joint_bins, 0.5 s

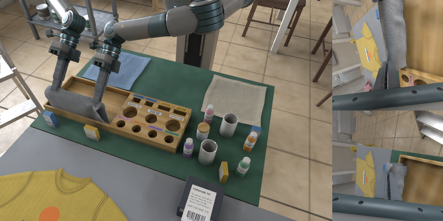R joints 81 58 -86 114 -140 62 -24, 739 -322 885, 76 3 -65, -65 -2 -76, 5. L joints 100 -5 -111 87 51 -76 16, 734 -141 886, 76 3 -65, -65 -2 -76, 4. Torso joints 591. Camera 1239 329 1579, -61 -24 -76, -38 92 2

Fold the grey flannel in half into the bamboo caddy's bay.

128 126 128 124 129 127 126 9 127 128 128 123 128 131 125 9 128
